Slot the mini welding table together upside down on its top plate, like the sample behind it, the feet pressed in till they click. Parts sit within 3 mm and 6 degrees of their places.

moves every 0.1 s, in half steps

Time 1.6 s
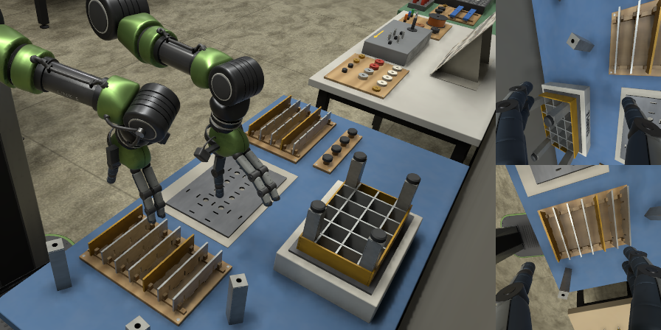C537 R454655426500600500573500432126t500425646i512574647m488574647e386575436 L509648425535588467436548560126t500575645i512426647m488426647e437585492

R494498501t500501500i500499500m500499500 L497498500
R496500499500496497500t500509500i500491500m500491500 L499496509498498496500
R498502496500492493500t500512500i500488500m500488500 L504494522495496494500
R501504491499484484500t500511500i500489500m500489500 L505492548491492489500
R504506488498474479500t500510499i500490499m500490499 L504490574487488484500
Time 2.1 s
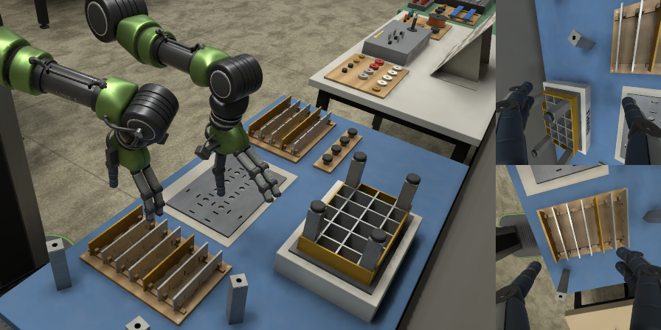C537 R454655426503600500575498434109t500436646i512562647m488562647e384577436 L510648427538586466436551558126t500575645i512426647m488426647e435588495

R505508486497466473500t500511500i500489500m500489500 L494490596485486480500
R504508491497462473500t500511500i500489500m500489500 L481490607486486478500
R505506493497460473500t500512500i500488500m500488500 L467492606489488480500
R504504498497460473500t500511500i500489500m500489500 L453496601492488484500
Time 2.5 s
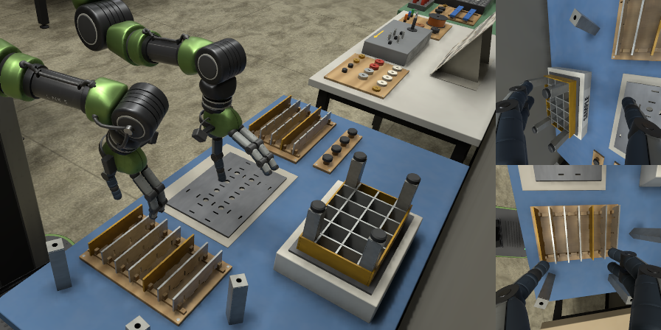C537 R456657424517598501586485450084t500449646i512550647m488550647e379583437 L509646443549579463438562549126t500575645i512426647m488426647e424600509

R502504501496458475500t500511500i500489500m500489500 L442500596492490487500
R501502506495458477500t500511500i500488500m500488500 L435504592494490491500
R500500510493456478500t500512500i500488500m500488500 L427506586497492493500
R500498514494456481500t500512500i500488500m500488500 L422510582499494494500
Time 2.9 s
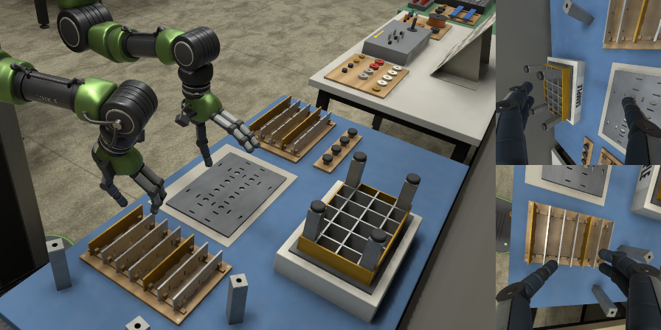C537 R457657424530595504592472472057t500462646i512536647m488536647e373588439 L499646458556574463440567543126t500575645i512426647m488426647e409607522

R499498519493456483500t500512500i500488500m500488500 L417512579500496497500
R497498522493456483500t500513500i500488500m500488500 L415514575
R496498524492454484500t500513500i500487500m500487500 L413516571502498501500
R494498525493454485500t500504499i500497499m500497499 L411518567503498502500
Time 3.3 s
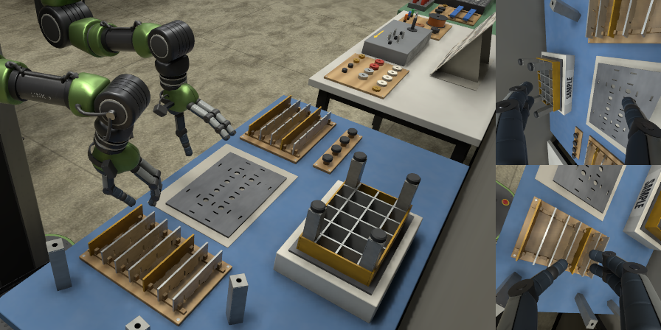C537 R458657428537592509593463497028t500477646i512522647m488522647e369592442 L486649471557573464440568542126t500575645i512426647m488426647e395610532

R494498530492454487500t500513495i500489497m500489497 L408520565504498505500
R493498531492454487500t500503499i500498499m500498499 L407520562505498506500
R491498533491454489500t500512496i500490497m500490497 L407522559506500509500
R491498533490454490500t500498502i500499501m500499501 L407522559506502509500
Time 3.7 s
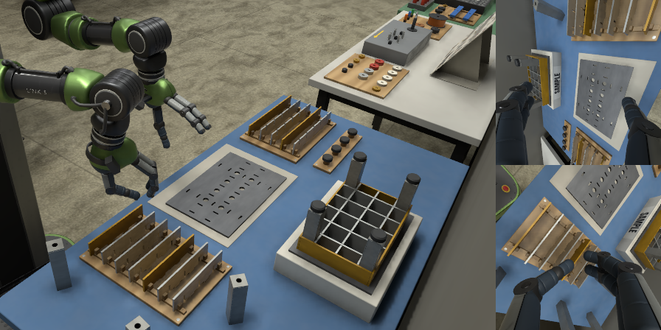C537 R457657433541590515588457522013t500486643i512515645m488515645e365595445 L472652481555576466437565543126t500575645i512426647m488426647e382609541

R490498535490454493500t500504499i500496499m500496499 L406524556508502510500
R489498536490452493500t500511495i500490497m500490497 L405526555508502510500
R488498538490452493500t500501500i500499500m500499500 L405526555509502511500
R487500540489452495500t500504499i500497499m500497499 L405526555509504511500
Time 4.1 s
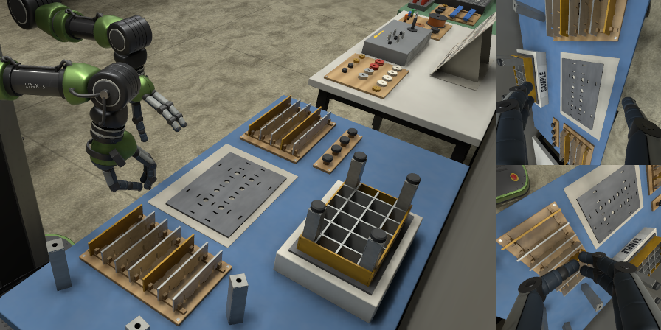C537 R456657439539590521577456546000t500494641i512508643m488508643e361598448 L457657490551580469434559546126t500575645i512426647m488426647e370607550

R487500540489454495500t500490505i500507503m500507503 L405524555508504513500
R487500540488454496500 L405526555510504514500
R485500538490454498500 L405526555510504514500
R485500538488454496500 L406526556511504515500
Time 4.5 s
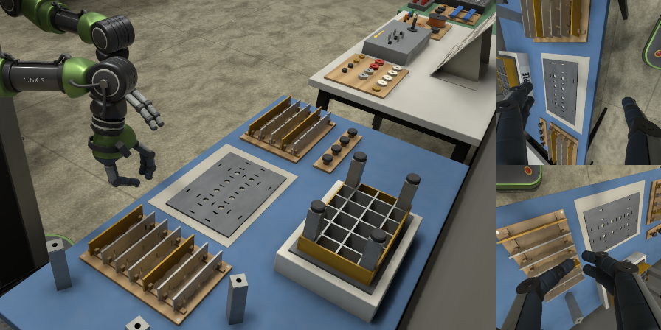C537 R454657445536590525561458567012t500485645i512514646m488514646e359599451 L442661499544585472431552550126t500575645i512426647m488426647e361602558

R484502540488452499500 L406524556511504515500
R484502540487454498500 L406524556511504515500
R484500540487454501500 L406524556510506517500
R482502539486454500500 L407524559512506518500
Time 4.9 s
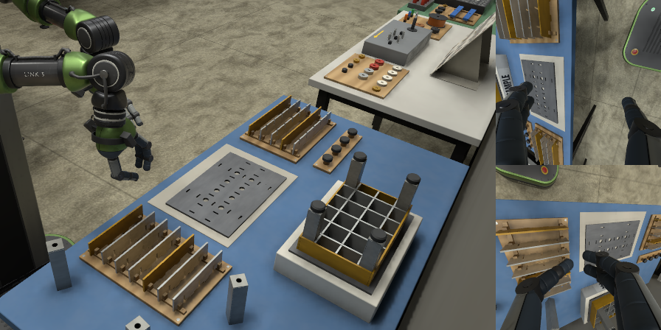C537 R452657451529592527541462583014t500484646i512515646m488515646e356601453 L427665508536590476428543555126t500575645i512426647m488426647e353597566

R482502539486454502500 L409522560512506518500
R482504539484454501500 L409520560513506516500
R482502539486454502500 L410518561513506516500
R482502536484454501500 L411518564513506516500
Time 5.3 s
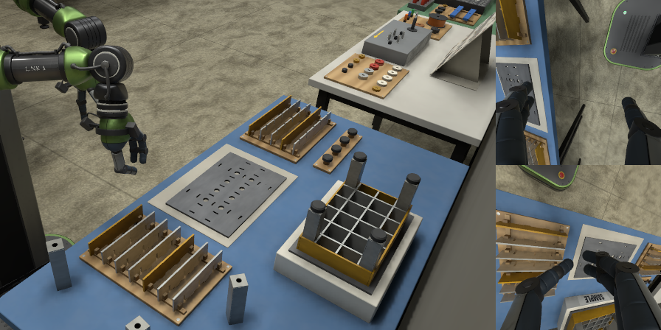C537 R449658458521594526518470594014t500484646i512515646m488515646e354602456 L412669518526595481427532560126t500575645i512426647m488426647e348591573

R482502536483454503500 L412516565515506518500
R482502536483454503500 L411514567515506518500
R485502536483454503500 L411512567515506518500
R485502536483454503500 L413512568515506518500
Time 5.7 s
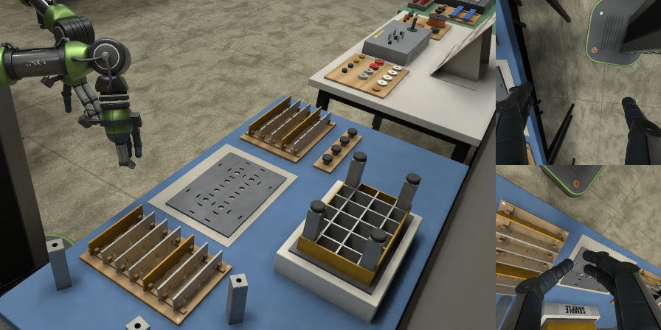C537 R446659463513597522494479598014t500484646i512515646m488515646e352602459 L398671529517598488426520564126t500575645i512426647m488426647e345584582

R486502534482456505500 L416510571515508518500
R485502536482456505500 L416508571513508519500
R488502528485464504500 L433504560511506515500e556468576
L456502538e551480556
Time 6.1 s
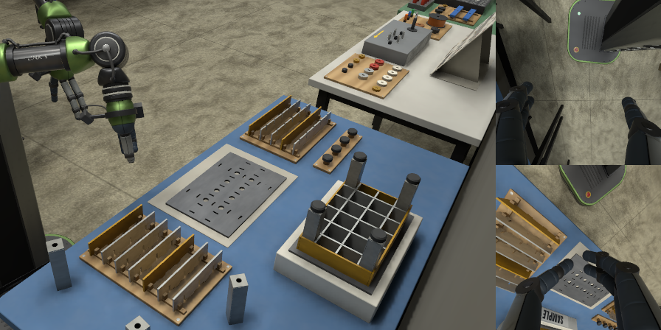C537 R444659469506599514471488595014t500484646i512515646m488515646e351603461 L385673540507600495428508569126t500575645i512426647m488426647e349577593

hold
hold
L497500498502500501500
hold
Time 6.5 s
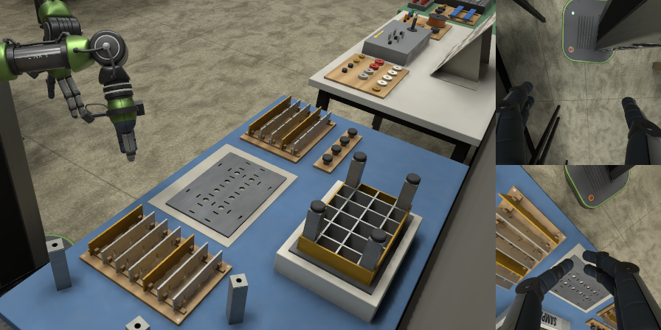C537 R444659470505599513467490594014t500484646i512515646m488515646e350603462 L383673542505600496428506569126t500575645i512426647m488426647e353576597

hold
hold
hold
R497498500
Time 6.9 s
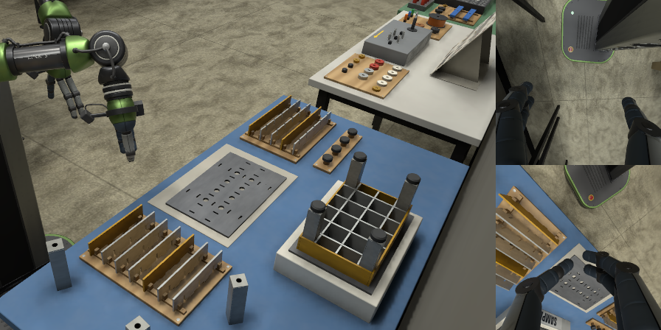C537 R444659470505599513467490594014t500484646i512515646m488515646e350603462 L383673542505600497428505569126t500575645i512426647m488426647e353577597

hold
hold
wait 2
L494500505502500501500
L487500522503502502500e473488493
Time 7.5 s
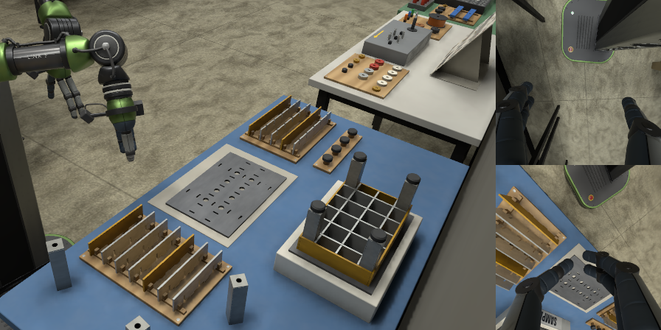C537 R443659470505599513467490594014t500484646i512515646m488515646e350603462 L383673542504600497428505569126t500575645i512426647m488426647e353577597

L473502542508504506500e445480484
L457502560511504508500e419470470
L441500566514506512500e406468456
L431498564514506515500
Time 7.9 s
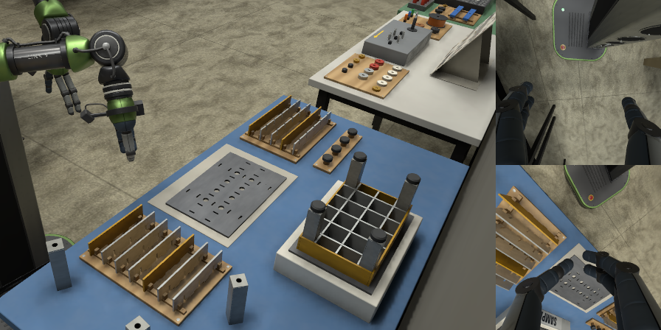C537 R444659470505599513467490594014t500484646i512515646m488515646e350603462 L377674551500600502429499571126t500575645i512426647m488426647e343573593

L434496552511504515500
L449496535508502513500
L469496520
hold
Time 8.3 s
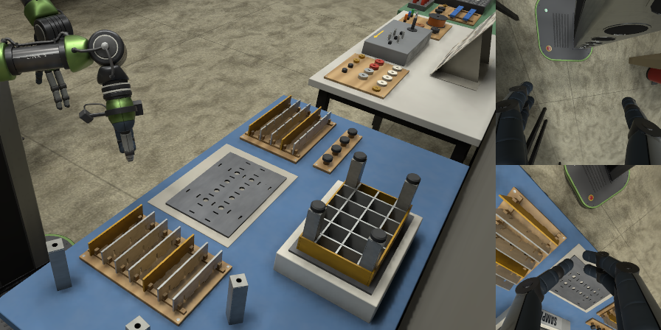C537 R443659470505599513467490594014t500484646i512515646m488515646e350603462 L368673557493600507431490572126t500575645i512426647m488426647e333569588

hold
hold
hold
hold
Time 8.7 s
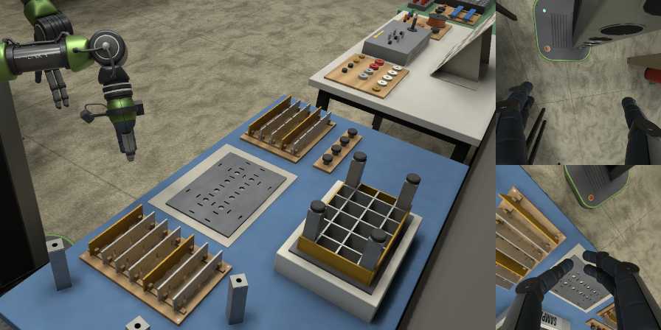C537 R444659470505599513467490594014t500484646i512515646m488515646e350603462 L368673558493599507431490572126t500575645i512426647m488426647e332568588

hold
hold
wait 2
R498500503498496499500
R494500515492480501500
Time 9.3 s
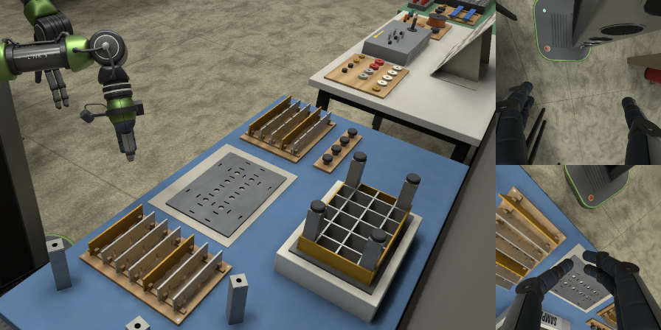C537 R443659470505599513466490594014t500484646i512515646m488515646e350603462 L368673558493599507431490572126t500575645i512426647m488426647e332568588

R490502532482458505500
R488502541475444507500
R489502536478452507500
R492500521486470502500 L498500499
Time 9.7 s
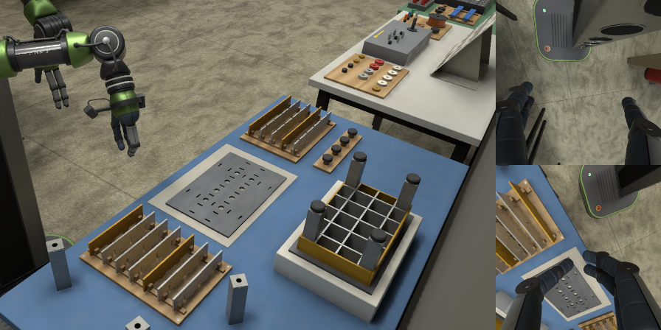C537 R442660475500600503445498583014t500484646i512515646m488515646e349603464 L368673558493599507431490572126t500575645i512426647m488426647e332568588

R497500508
hold
L498498496
hold
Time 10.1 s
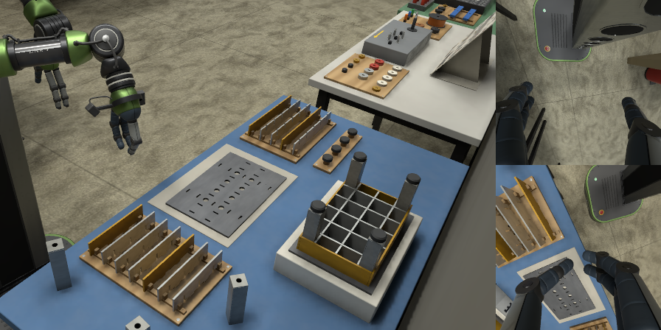C537 R442660476500600500440500580014t500484646i512515646m488515646e349603465 L368673558493599507431490572126t500575645i512426647m488426647e332568587

hold
hold
R498502499 L498502499
R498514499e502514501 L498514499e490516486
